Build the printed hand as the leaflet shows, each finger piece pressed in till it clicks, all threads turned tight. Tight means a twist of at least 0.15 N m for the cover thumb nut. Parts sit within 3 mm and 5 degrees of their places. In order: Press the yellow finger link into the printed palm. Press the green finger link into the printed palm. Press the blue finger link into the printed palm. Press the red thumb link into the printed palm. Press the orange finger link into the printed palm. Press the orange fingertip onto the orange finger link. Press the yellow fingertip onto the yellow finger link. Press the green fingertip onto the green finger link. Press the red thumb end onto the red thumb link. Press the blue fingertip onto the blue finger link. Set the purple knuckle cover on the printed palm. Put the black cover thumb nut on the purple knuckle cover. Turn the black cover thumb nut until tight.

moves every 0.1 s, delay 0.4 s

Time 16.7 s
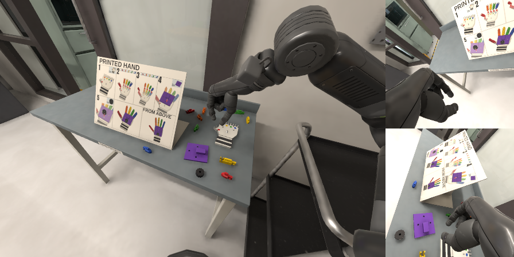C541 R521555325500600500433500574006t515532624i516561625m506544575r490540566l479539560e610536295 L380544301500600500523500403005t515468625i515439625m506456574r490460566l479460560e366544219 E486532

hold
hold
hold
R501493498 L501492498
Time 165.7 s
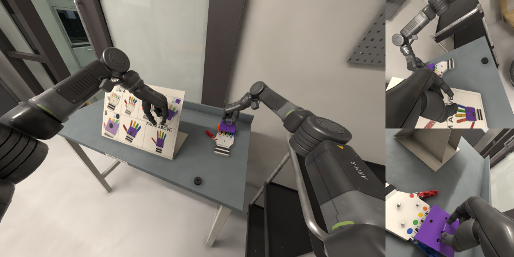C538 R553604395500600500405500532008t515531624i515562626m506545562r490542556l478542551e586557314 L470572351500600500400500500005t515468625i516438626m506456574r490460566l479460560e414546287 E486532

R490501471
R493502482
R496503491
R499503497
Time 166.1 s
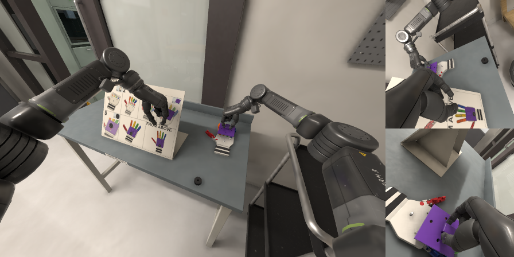C538 R549604386499600500406499533008t515531624i515562626m506545562r490542556l478542551e599557308 L470572351500600500400500500005t515468625i516438626m506456574r490460566l479460560e414546287 E486532

R500504499
R500505499
R499506498
R499506499
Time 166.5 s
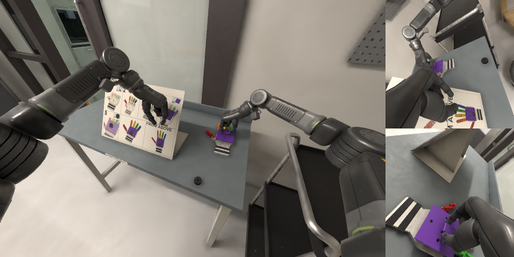C538 R546605377499600500406499533008t515531624i515562626m506545562r490542556l478542551e605557303 L470572351500600500400500500005t515468625i516438626m506456574r490460566l479460560e414546288 E486532

R499503499
hold
hold
Rt501513496i502488496r500501500
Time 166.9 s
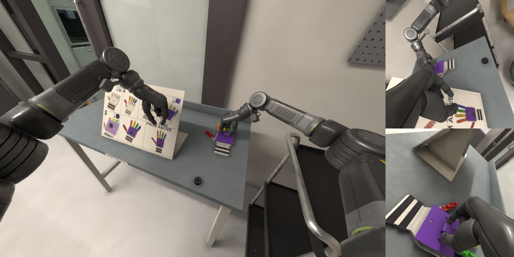C538 R546607377499600500406499533008t515531624i515562626m506545562r490542556l478542551e605558303 L470572351500600500400500500005t515468625i516438626m506456574r490460566l479460560e414546288 E486532

Rt500505499i501495499
Rt500499500i500501500r500499500
Rt500499500i500501500r500499500
R500498499t500498500i499502500
Rt500498500i499502500
Rt500495500i500505500m500500501r500500501l500500501
Rt500491500i500510500m500499505r500500503l500499504
Rt500492500m500499504r500499503l500499503
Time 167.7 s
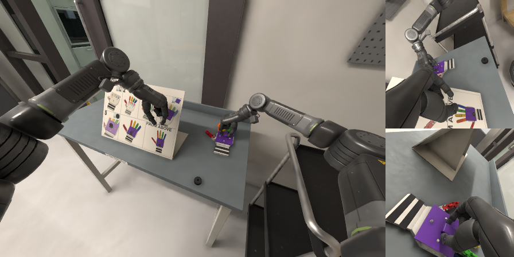C538 R546608377499600500406499533011t515529625i515564626m506545562r490541556l478542551e605558303 L470572351500600500400500500005t515468625i516438626m506456574r490460566l479460560e414546288 E486532

Rm500498508r500499506l501498505
Ri500502499m500499507r500499505l500499503
Rm500500506r500500504l500500503
Rr500500502l500500502
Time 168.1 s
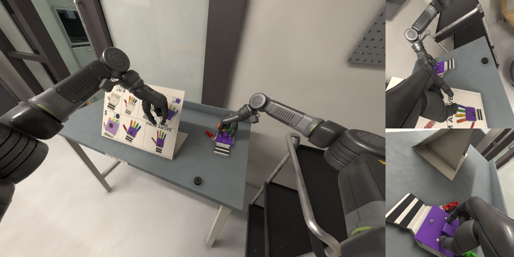C538 R546608377499600500406499533021t515522625i515572626m506544565r490541558l478541553e605558303 L470572351500600500400500500005t515468625i516438626m506456574r490460566l479460560e414546288 E486532

Rr500500502
Rm500500501r500500502l501500501
Rl501500501
R499497498
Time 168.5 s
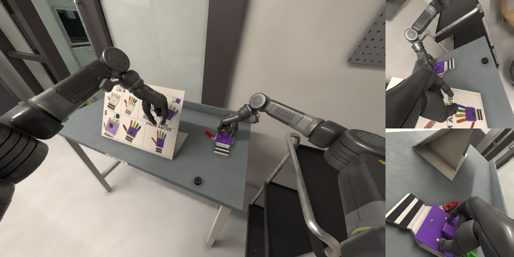C538 R546608377499600500406499533026t515519625i515575625m506543573r490540564l478540558e605558303 L470572351500600500400500500005t515468625i516438626m506456574r490460566l479460560e414546288 E486532

R497489496500499500500l500499501
R494479491500497500500
R485480477500491500500
R476488461500484500500
R471495453500479499500e504497497
R471498452500476499500e501498499
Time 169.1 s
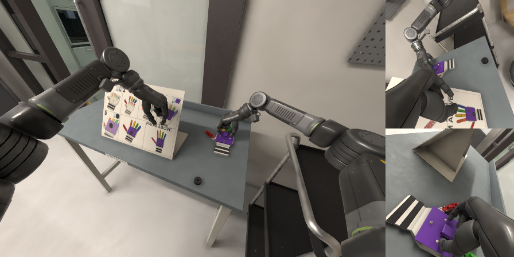C538 R546606376499600500405499532026t515518625i515575625m506543574r490540566l479539559e605558303 L470572351500600500400500500005t515468625i516438626m506456574r490460566l479460560e414546287 E486532

R470499452500474500500e497500502
R470499452500473500500
R469499451500472500500
R470499452499473500500
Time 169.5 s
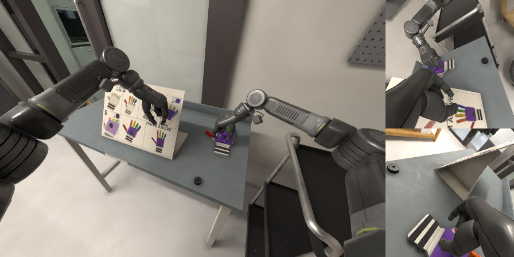C538 R536601361500600500400500508026t515518625i515575625m506543574r490540566l478539560e608556301 L470572351500600500400500500005t515468625i516438626m506456574r490460566l479460560e414546288 E486532

R470499452499473500500
R471500453500475500500e484500512
R471504453500477500500
R473509456500480500500
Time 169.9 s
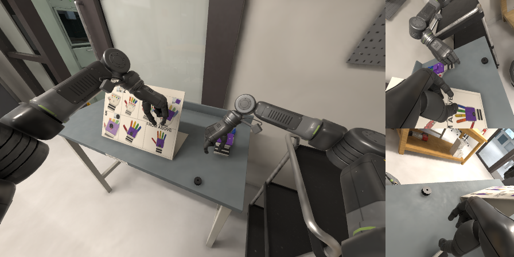C538 R523602341500600500405500469026t515518625i515575625m506543574r490540566l478539560e606557303 L470572351500600500400500500005t515468625i516438626m506456574r490460566l479460560e414546288 E486532

R482516470500487500500
R491522486500494500500
R498519497
R500513500
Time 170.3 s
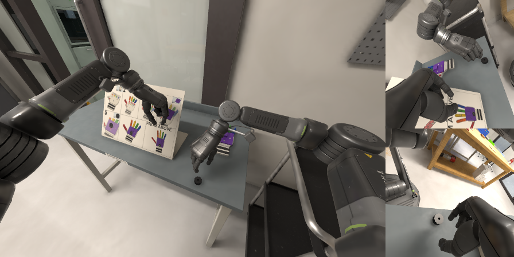C538 R512603321500600500422500438026t515518625i515575625m506543574r490540566l478539560e599557308 L470572351500600500400500500005t515468625i516438626m506456574r490460566l479460560e415546288 E486532

R500507499
R500504499
R500502499
hold
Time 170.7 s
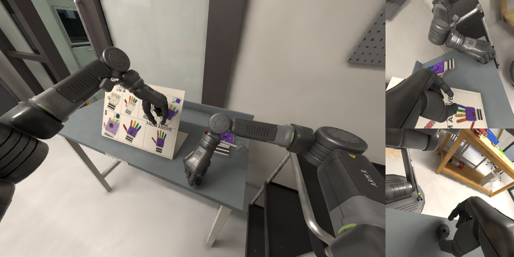C538 R508611316500600500428500431026t515518625i515575625m506543574r490540566l478539560e595561310 L470572351500600500400500500005t515468625i516438626m506456574r490460566l479460560e415546288 E486532

R499499499
hold
Rt500503500i500498500
Rt500506500i500496500
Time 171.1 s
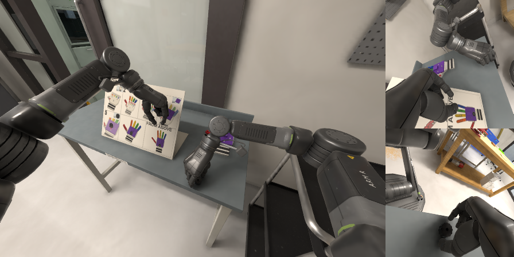C538 R508613316500600500428500431026t515518625i515575625m506543574r490540566l478539560e596563310 L470572351500600500400500500005t515468625i516438626m506456574r490460566l479460560e415546288 E486532

R500499500i500496500
Rt500505500i500496500
Rt500505500i500496500
Rt500505500i500496500
Rt500505500i500496500
Rt500503499i500498500
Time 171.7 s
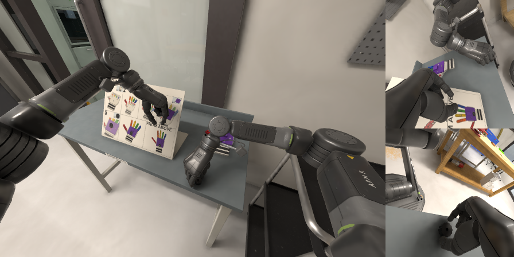C538 R508613316500600500428500431020t515523625i515572625m506543574r490540566l478539560e596563310 L470572351500600500400500500005t515468625i516438626m506456574r490460566l479460560e415546288 E486532

Rt501508497i501492498m500500498r500500498l501501498
Rt501513496i502487496m500500497r500500497
R500497499t501513496i502486496m500500497l501500497
R500487499t501514497m500500497r500500497l501500497e499492501
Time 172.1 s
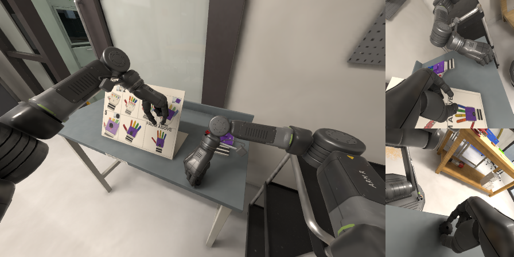C538 R508613316500600500428500431014t515527625i515569625m506543574r490540566l478539560e596563310 L470572351500600500400500500005t515468625i516438626m506456574r490460566l479460560e415546288 E486532

R501475501m500500497r500500497e500487501 L500498498
R508471513500503500500m500500497r500500497l500500498e503487499 L506492495502500500500
R517474529499508500500m500500497r500500497l500500498e507490496 L514487492503499500500
R523482541499512500500e510493494 L529488487507498500500
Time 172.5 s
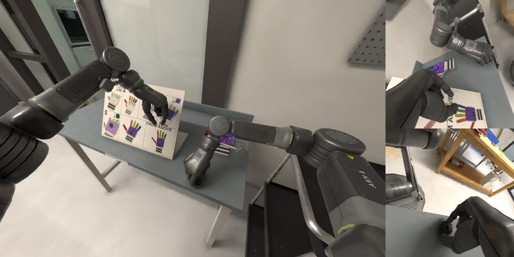C538 R508613316500600500428500431013t515528624i515568625m507543571r490540564l479540557e596563310 L470572351500600500400500500005t515468625i516438626m506456574r490460566l479460560e415546288 E486532

R527493546500514500500m500500497r500501497l500501498 L541494481511497500500
R528499548501515499500 L545500479512496500500
R528499548501515499500m500500497l500501498 L542502482512496500500
R527499547500515500500 L539505486513496500500e503496501
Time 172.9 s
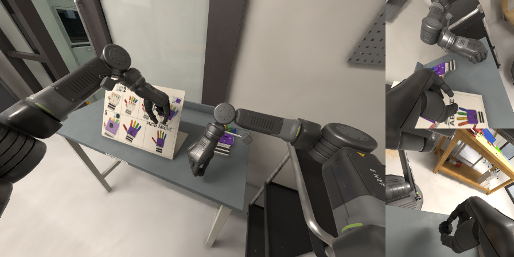C538 R512603322500600500424500435012t515529624i515568625m507543568r490540560l479540554e598558309 L473569350500600502400500499005t515468625i516438626m506456574r490460566l479460560e415545287 E486532

R527499547500515500500m500501498r500501499l500501499 L536509489513496500500e504495501
R527499547501514499500 L534514494513497501500
R526499547501513499500 L532518498513497501500
R520502537501509500500m500501500r499501499e487498508 L530522501513496501500
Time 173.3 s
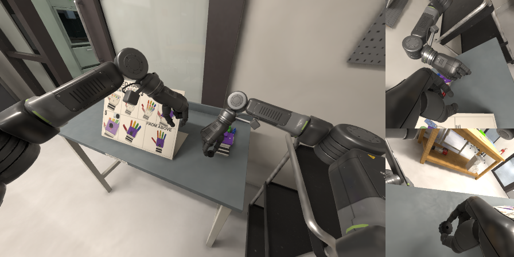C538 R524601343500600500412500453012t515529624i515568625m507544565r490541557l479541552e600557307 L490569343498598518400500494005t515468625i516438626m506456574r490460566l479460560e412545287 E486532

R513506525501506500500 L528525504513496501500
R506504511 L526526506513497502500
L524528508513497502500
R499499499 L524530510513496502500
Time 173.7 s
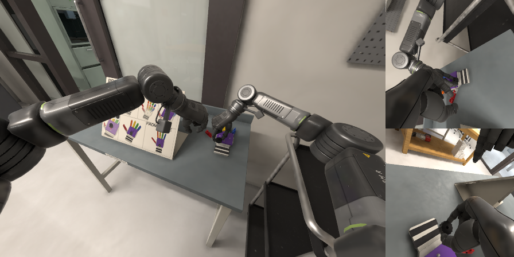C538 R536601364500600499404500472013t515529624i515568625m507544563r490542557l478542551e597557309 L505574341495593537401500489005t515468625i516438626m506456574r490460566l479460560e416543288 E486532

L525533511513496502500
L526537513513497502500
L526539513513497502500e532541505
L518535509509497502500e525540502
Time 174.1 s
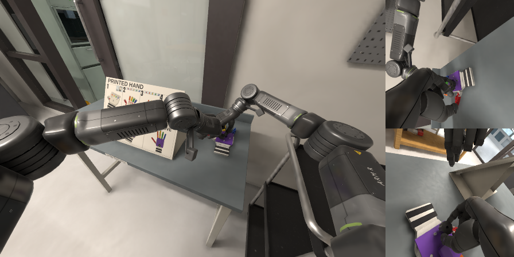C538 R540603370500600500403499477013t515529624i515568625m507545563r490542556l478542551e595557310 L517586345491584553401500483005t515468625i516438626m506456574r490460566l479460560e424546291 E486532

L509529504505498501500e515535499
L501518502e506525497
L499512500e503519497
L499507499501500500500e502512498
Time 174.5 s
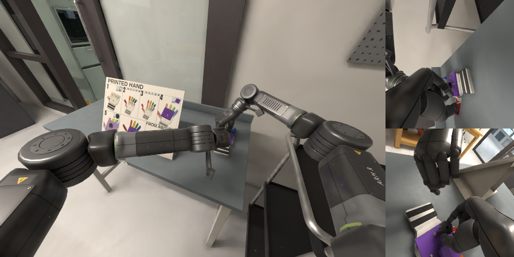C538 R539603371500600500403500477013t515529624i515568625m507545563r490542556l478542551e594557310 L528601351485573567402500478005t515468625i516438626m506456574r490460566l479460560e436558294 E486532

L499506499
L499503499
L499503499
hold
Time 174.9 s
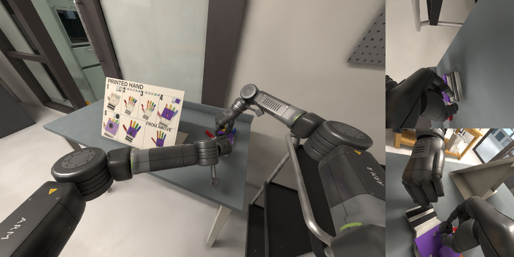C538 R539603371500600500403500477013t515529624i515568625m507545563r490542556l478542551e594557310 L530610353483570569403500477005t515468625i516438626m506456574r490460566l479460560e439570293 E486532

hold
hold
R505500498 Li500499500
R511502496
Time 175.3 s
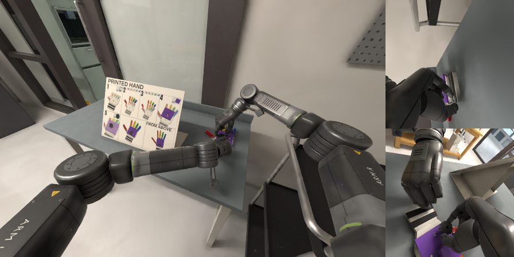C538 R539603371500600500403500477013t515529624i515568625m507545563r490542556l478542551e594557311 L531611353484569570403501477005t515468625i515439625m506456574r490460566l479460560e440571293 E486532

R510504495
R506504496
R502504497
R500503498
R499502499 Li500498501
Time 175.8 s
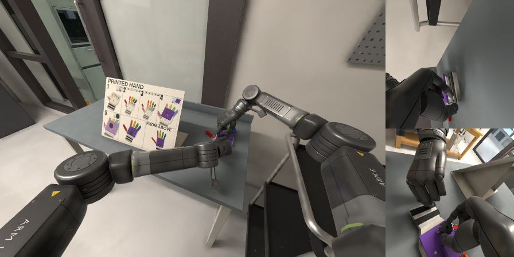C538 R542604370500600500403500477013t515529624i515568625m507545563r490542556l478542551e596558310 L531611353484569570403501477005t515468625i515439625m506456574r490460566l479460560e440571293 E486532

R500501500
R499502499
R499502499
R499501499
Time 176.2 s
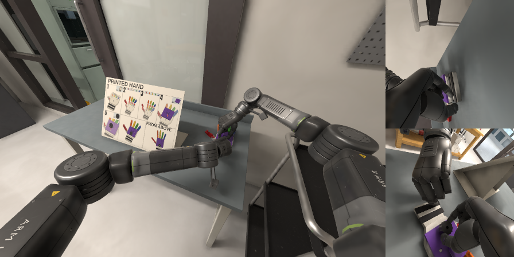C538 R543607369500600500403500477013t515529624i515568625m507545563r490542556l478542551e598559309 L531611353484569570403501477005t515468625i515439625m506456574r490460566l479460560e440571293 E486532

hold
Li500498500
hold
R500500499500503499500t502516495i502485496r500501500
